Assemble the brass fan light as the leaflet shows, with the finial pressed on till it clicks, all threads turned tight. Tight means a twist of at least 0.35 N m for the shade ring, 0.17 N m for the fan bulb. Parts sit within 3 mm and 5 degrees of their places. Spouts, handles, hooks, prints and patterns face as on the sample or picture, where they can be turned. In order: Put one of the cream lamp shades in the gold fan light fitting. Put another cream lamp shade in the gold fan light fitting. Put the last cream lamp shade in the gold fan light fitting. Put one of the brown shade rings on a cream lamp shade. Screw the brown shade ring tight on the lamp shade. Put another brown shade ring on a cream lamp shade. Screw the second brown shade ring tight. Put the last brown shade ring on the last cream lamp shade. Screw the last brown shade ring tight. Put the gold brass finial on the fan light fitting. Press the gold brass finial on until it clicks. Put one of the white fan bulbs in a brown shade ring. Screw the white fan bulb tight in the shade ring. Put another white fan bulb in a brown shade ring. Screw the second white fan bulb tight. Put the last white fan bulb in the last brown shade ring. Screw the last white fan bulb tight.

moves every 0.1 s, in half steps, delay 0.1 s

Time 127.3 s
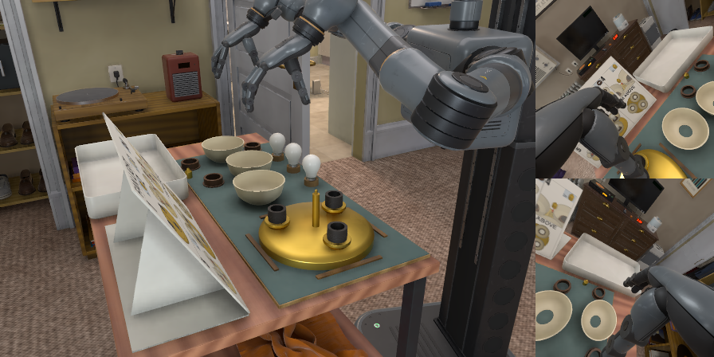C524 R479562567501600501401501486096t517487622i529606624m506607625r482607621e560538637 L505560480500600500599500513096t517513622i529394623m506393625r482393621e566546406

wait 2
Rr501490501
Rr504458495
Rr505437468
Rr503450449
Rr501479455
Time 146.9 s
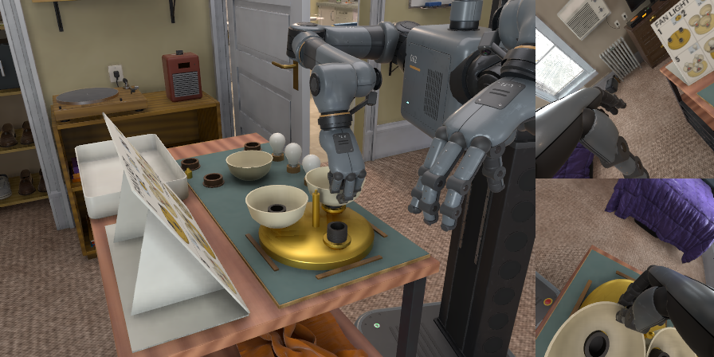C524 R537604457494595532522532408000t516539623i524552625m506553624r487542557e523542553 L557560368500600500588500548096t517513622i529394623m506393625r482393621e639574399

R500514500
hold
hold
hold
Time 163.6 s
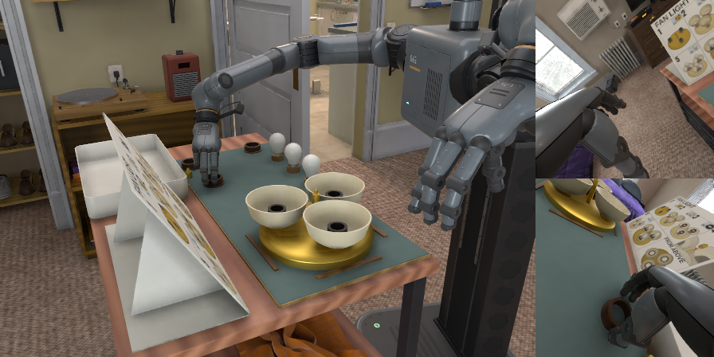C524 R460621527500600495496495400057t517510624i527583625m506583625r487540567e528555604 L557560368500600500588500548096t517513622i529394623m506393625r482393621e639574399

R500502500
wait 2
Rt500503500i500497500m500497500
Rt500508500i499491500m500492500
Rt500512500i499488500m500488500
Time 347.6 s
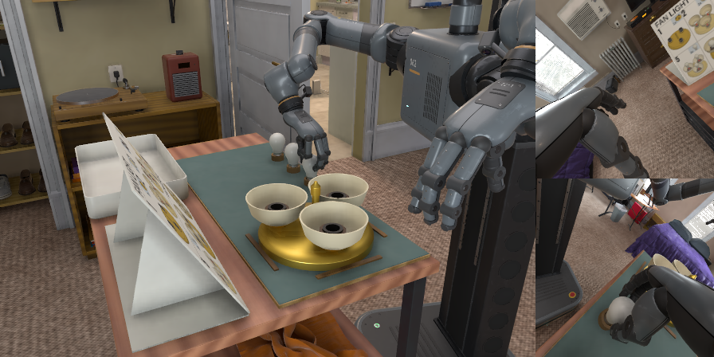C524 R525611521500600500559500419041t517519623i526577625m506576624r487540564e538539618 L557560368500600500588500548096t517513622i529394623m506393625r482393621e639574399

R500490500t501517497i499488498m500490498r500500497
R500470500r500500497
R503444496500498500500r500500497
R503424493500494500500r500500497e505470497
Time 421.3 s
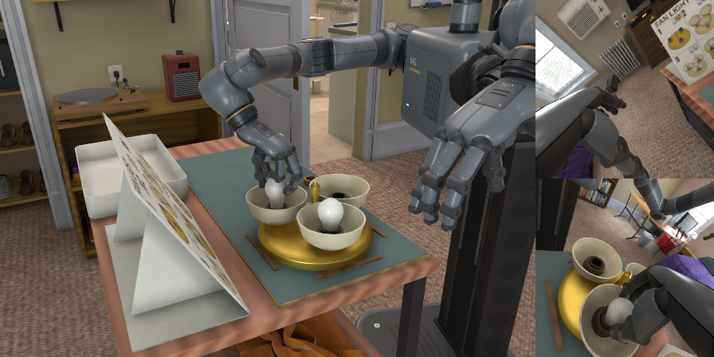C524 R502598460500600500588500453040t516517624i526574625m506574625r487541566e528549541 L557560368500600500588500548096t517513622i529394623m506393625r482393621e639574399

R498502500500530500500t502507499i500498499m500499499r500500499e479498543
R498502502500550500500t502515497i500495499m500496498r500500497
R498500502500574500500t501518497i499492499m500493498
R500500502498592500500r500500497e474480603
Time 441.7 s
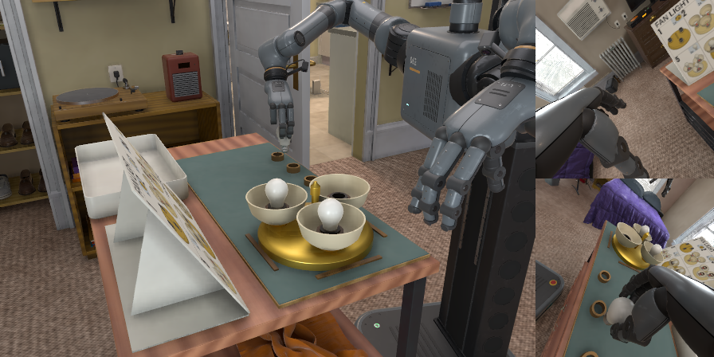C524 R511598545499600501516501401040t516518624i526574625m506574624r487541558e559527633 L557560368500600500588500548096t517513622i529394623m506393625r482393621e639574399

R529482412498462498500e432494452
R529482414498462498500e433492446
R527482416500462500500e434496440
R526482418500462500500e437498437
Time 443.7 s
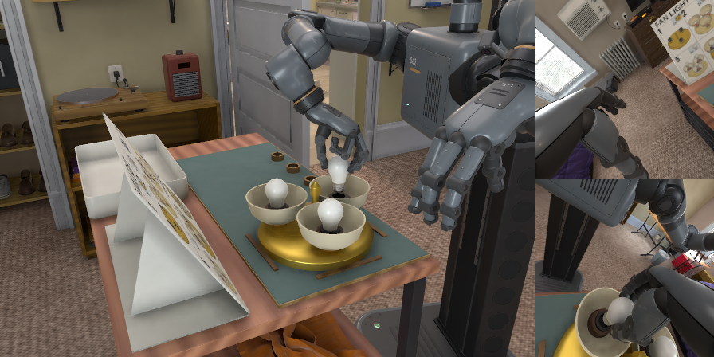C524 R535592470500600500596500473040t516518624i526574624m506574624r487542557e523534559 L557559368500600500588500548096t517513622i529394623m506393625r482393621e639574399

hold
R500506500
R498512502
R498518502
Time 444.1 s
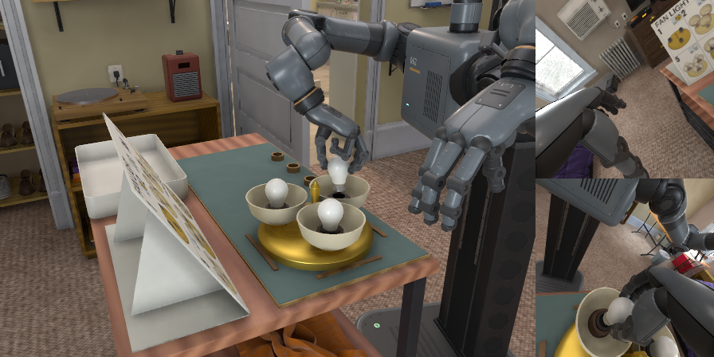C524 R535593470500600500596500472040t516518624i526574625m506574624r487542557e523534559 L557560368500600500588500548096t517513622i529394623m506393625r482393621e639574399

R500518502
R500520500t503520496r500501499
R500520500
R500514500e500500498
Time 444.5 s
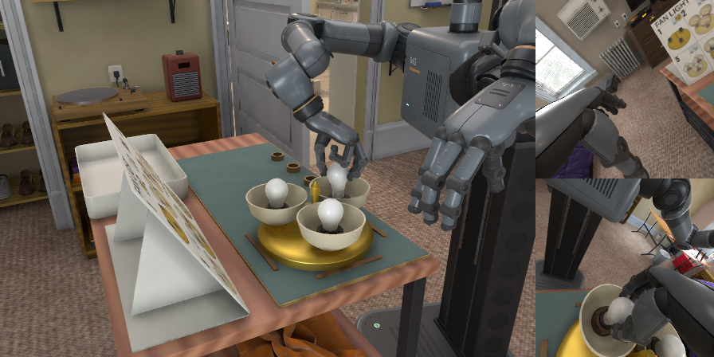C524 R535597470500600500596500472040t517518624i526574624m506574624r486543556e523536559 L557560368500600500588500548096t517513622i529394623m506393625r482393621e639574399

hold
hold
hold
Rt501518496e498514502
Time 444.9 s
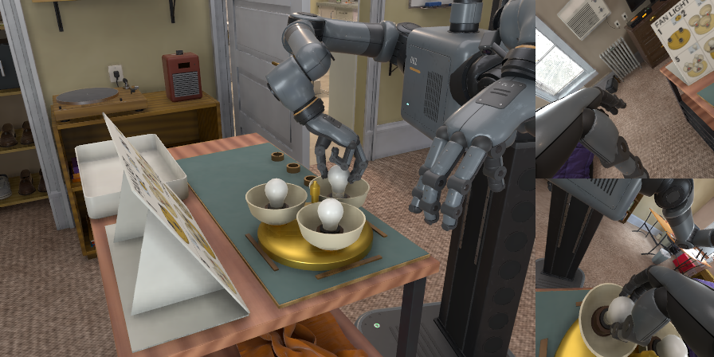C524 R535597470499600500596501473040t517519623i526576625m506575625r486543556e523536558 L557560368500600500588500548096t517513622i529394623m506393625r482393621e639574399

Re494538509
Re492558509
Re493570505
Re497574506
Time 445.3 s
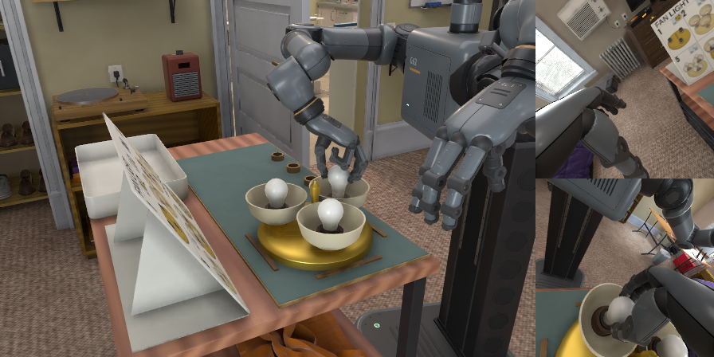C524 R535597470499600500596501473040t517519623i526576625m506575625r486543556e522546560 L557560368500600500588500548096t517513622i529394623m506393625r482393621e639574399

R500504502500504498500e501572506
R500504500500516498500e500542512
R502502500500534500500
R502502500500566500500
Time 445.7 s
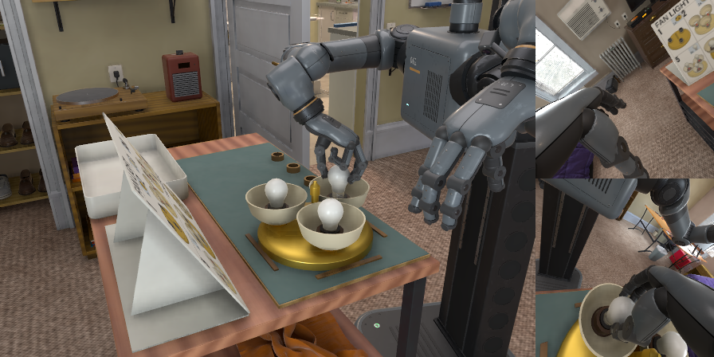C524 R535597470499600500592501461040t516519623i526575625m506575625r486543556e521554563 L557560368500600500588500548096t517513622i529394623m506393625r482393621e639574399

R500502500498594500500
R500502500498602498500
R500502500498600498500
R498500500498596500500
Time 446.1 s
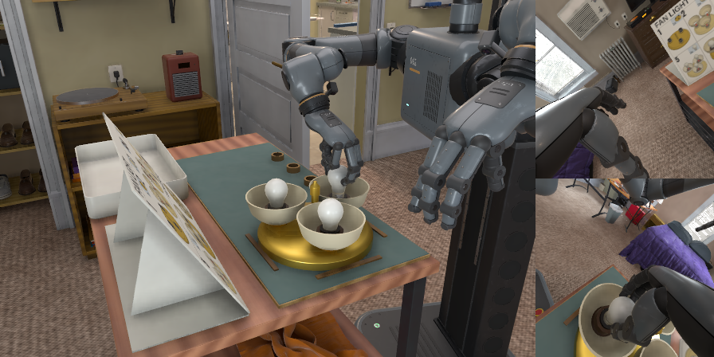C524 R535598470499600501545502411040t516519623i526575625m506575625r486543556e521550579 L557559369500600500588500548096t517513622i529394623m506393625r482393621e639574399

R498500500498592500500e503488535
R498498500496594499500
R498498498496598499500
R498498498498602500500
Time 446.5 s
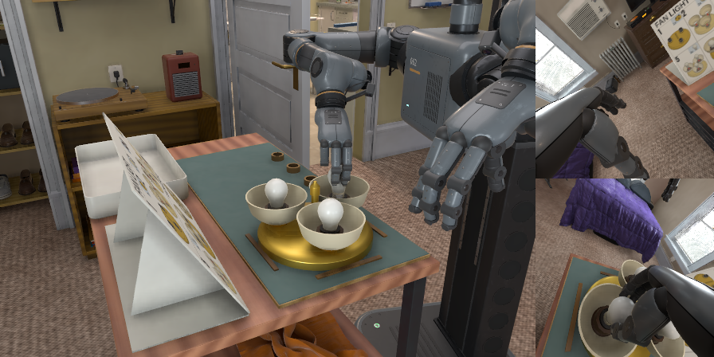C524 R535598470500600501477501403040t517518623i526575625m506575625r486543556e521549582 L557559368500600500588500548096t517513622i529394623m506393625r482393621e639574399

R498498498498604500500
R499496496498608500500
R498496498498612500500
R498498498500612502500e508484396
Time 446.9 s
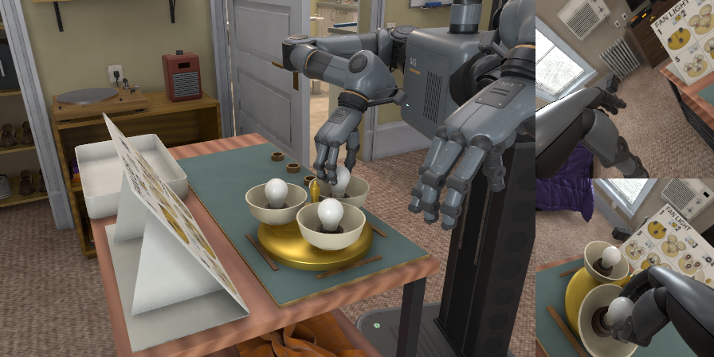C524 R535598470501600500414501448040t516518623i526575625m506575625r486543556e521552567 L557559368500600500588500548096t517513622i529394623m506393625r482393621e639574399

R498498498500610502500e518436396
R498498498502602500500e527410403
R498498500502578500500e528418428
R498496500502550502500e523440456
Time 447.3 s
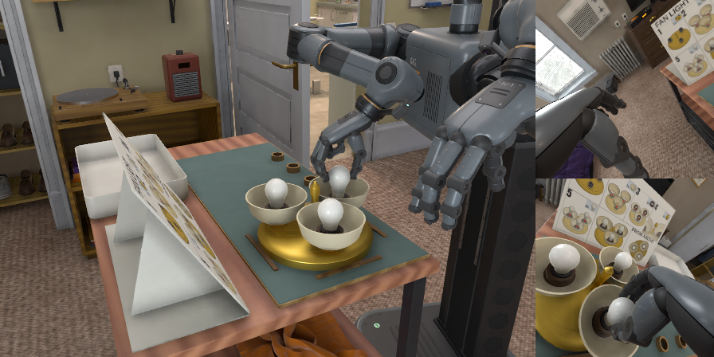C524 R535598470500600500401500517040t515518623i526575625m506575625r486543556e525538549 L557559368500600500588500548096t517513622i529394623m506393625r482393621e639574399

R498496500500524500500
R498496500500508500500
Rt504519497
hold
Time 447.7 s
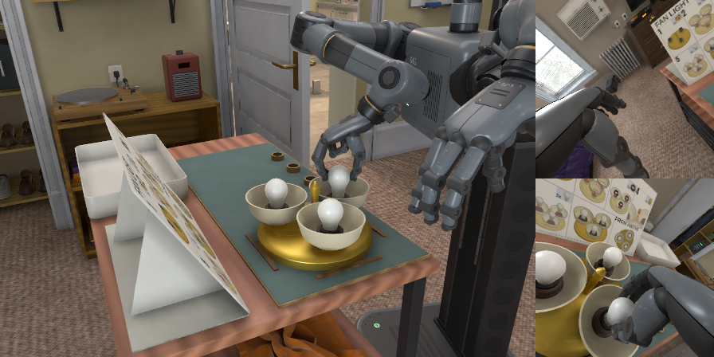C524 R535597470500600500404500527040t515518623i526575625m506575625r486543556e527535546 L557560368500600500588500548096t517513622i529394623m506393625r482393621e639574399

Rt503513498i500494499m500495499
R500498500t500503500i500499500m500499500e504482499
R500496500500498500500t499499500i500501500m500501500e506474499
Rt499499500i500501500m500501500e506474499
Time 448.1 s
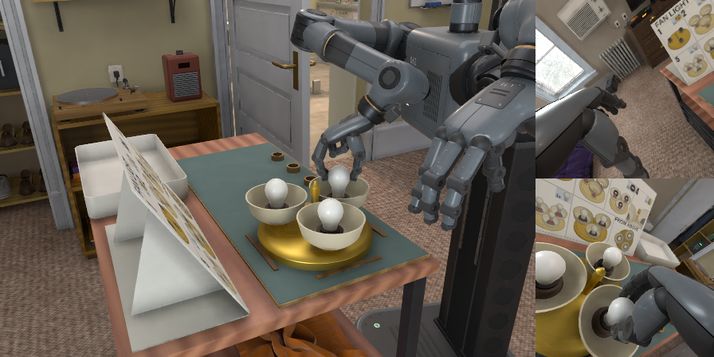C524 R535597470499600500404500527043t515516623i526576625m506576625r486543556e527532546 L557560368500600500588500548096t517513622i529394623m506393625r482393621e639574399

R502500500500496498500t500499500i500502500m500502500
R502500500500492500500t500498500i500503500m500503500
R500500500500480500500t501496500i500504500m500505500r500499502e497492514
R500500500500456500500t501497500r500499505
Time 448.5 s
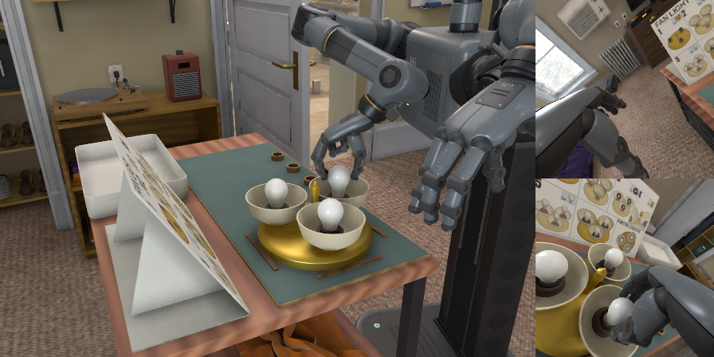C524 R535597470500600500402500519048t515514623i526579625m506579625r486543557e527529547 L557560368500600500588500548096t517513622i529394623m506393625r482393621e639574399

R500500500500430500500t501498500i500502500r500499505
R500500502500410500500r500499505
R500500502500398500500t501500500r500499505
R502500502500394500500r500499505
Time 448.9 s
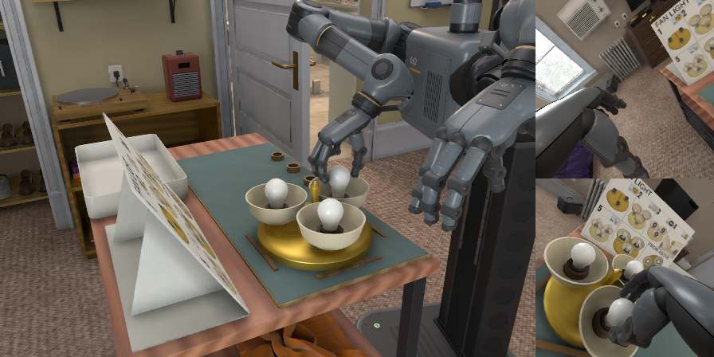C524 R535597470500600500409500459052t516512623i527580625m506581625r487541563e524529563 L557560368500600500588500548096t517513622i529394623m506393625r482393621e639574399

R502500502500394500500
R500500502500392500500e498510583
R500500502498396500500
R498498500498408500500e507484538
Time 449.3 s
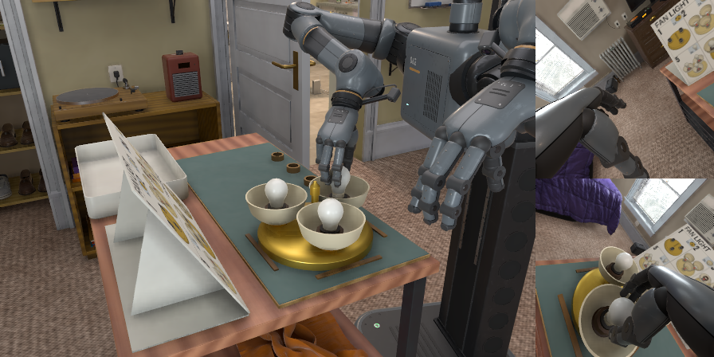C524 R536597470499600501464501407052t517513623i527580625m506582625r487541567e523531579 L557559368500600500588500548096t517513622i529394623m506393625r482393621e639574399

R498500500498418500500
R498500500500424498500
R498498498500426500500e493526493
R498498498500424500500e482582488
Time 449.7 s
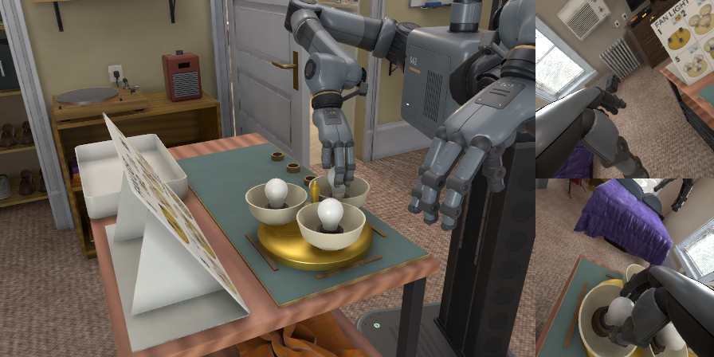C524 R535597470499600500521501402052t517513623i527580625m506582625r487541567e523530580 L557560368500600500588500548096t517513622i529394623m506393625r482393621e639574399

R500500502500414500500e481600472
R500500502500402500500
R500500500500394500500
R502500498502392500500
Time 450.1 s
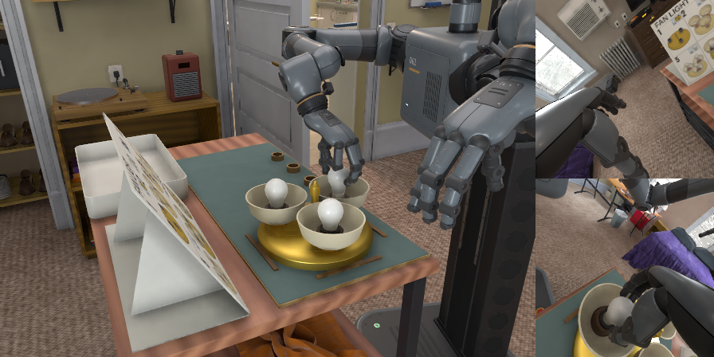C524 R535597470500600500579500439052t517513623i527580625m506582625r487541567e521547570 L556559369500600500588500548096t517513622i529394623m506393625r482393621e639574399

R502500498502392500500
R500500500502392502500e521504394
R500500502502392502500e526478397
R500500502502392502500e535444403
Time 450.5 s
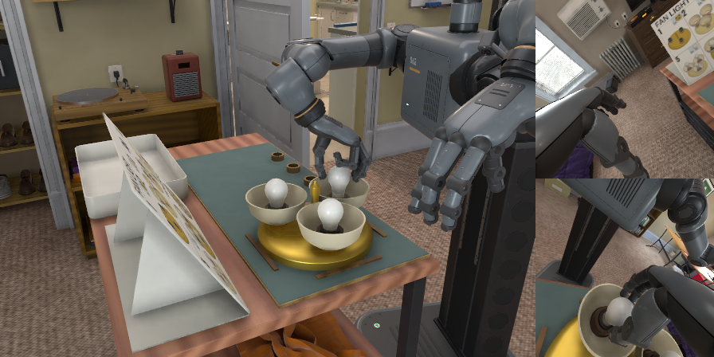C524 R535597470501600499599499513052t517513623i527580625m506582625r487541567e524549549 L557559368500600500588500548096t517513622i529394623m506393625r482393621e639574399

R500502500502408502500e536440419
R498500500501434504500e531446447
R498500502502464502500
R497498504502486502500
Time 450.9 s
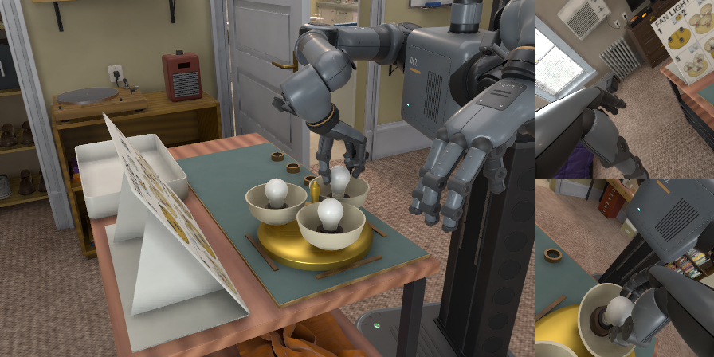C524 R535597470501600500580500559052t517513623i527580625m506582625r487541567e530539537 L557560368500600500588500548096t517513622i529394623m506393625r482393621e639574399

hold
hold
hold
hold
